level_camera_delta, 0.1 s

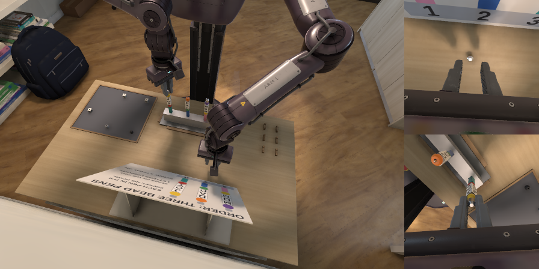R -98 537 497, 0 100 1, -73 1 -68, 11. L 76 673 273, 0 100 0, -97 0 22, 28. Base. Camera 786, 5 86 50, 100 -5 0

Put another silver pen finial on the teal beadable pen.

R500501500500553500489 L500500500 B500500500
